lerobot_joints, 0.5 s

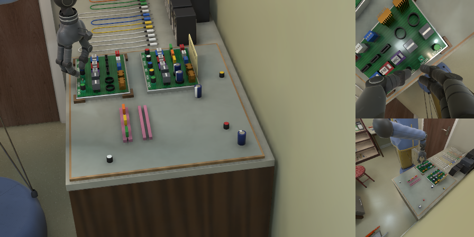R joints 111 18 -111 131 -66 5 -33, 514 15 73, 2 2 -100, -59 -80 -3, 18, tips 0 -19 175, 15 21 178, -15 21 178. Torso joints 607. Base. Camera 878 -1715 1112, -1 81 -59, 100 0 -3
{"j1.pos": 110.8, "j2.pos": 18.4, "j3.pos": -110.5, "j4.pos": 131.4, "j5.pos": -66.3, "j6.pos": 4.6, "j7.pos": -32.8, "grip.pos": 12, "thumb_x.pos": 0.0, "thumb_y.pos": -19.3, "thumb_z.pos": 175.0, "index_x.pos": 15.2, "index_y.pos": 21.1, "index_z.pos": 178.0, "middle_x.pos": -15.2, "middle_y.pos": 21.2, "middle_z.pos": 178.2, "t1.pos": 607.1, "forward.pos": 0.0, "left.pos": 0.0, "turn_left.pos": 0.0}

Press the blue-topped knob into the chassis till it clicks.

{"j1.pos": 113.2, "j2.pos": 20.2, "j3.pos": -110.2, "j4.pos": 131.7, "j5.pos": -67.3, "j6.pos": 8.7, "j7.pos": -34.3, "grip.pos": 16, "thumb_x.pos": 0.0, "thumb_y.pos": -24.9, "thumb_z.pos": 178.2, "index_x.pos": 15.2, "index_y.pos": 21.4, "index_z.pos": 178.0, "middle_x.pos": -15.2, "middle_y.pos": 21.9, "middle_z.pos": 178.2, "t1.pos": 607.3, "forward.pos": 0.0, "left.pos": 0.0, "turn_left.pos": 0.0}
